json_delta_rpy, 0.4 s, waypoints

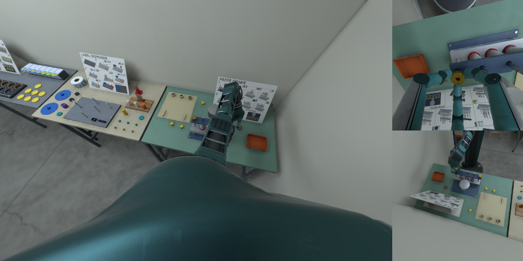R 503 -279 204, 0 0 -100, 88 48 0, 27, tips 0 -22 153, 19 11 152, -19 11 152. Base. Camera 95 -9 902, 49 -6 -87, -12 -99 0

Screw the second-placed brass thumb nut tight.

{"arm": {"position": {"x": 0.1, "y": 1.0, "z": -0.2}, "rotation": {"roll": 0.2, "pitch": -0.1, "yaw": 46.5}, "grip": 0.21, "thumb": {"thumb_x": 0.0, "thumb_y": -2.2, "thumb_z": -0.4}, "index": {"index_x": 0.9, "index_y": 0.7, "index_z": -0.1}, "middle": {"middle_x": -1.3, "middle_y": 0.9, "middle_z": 0.0}}}
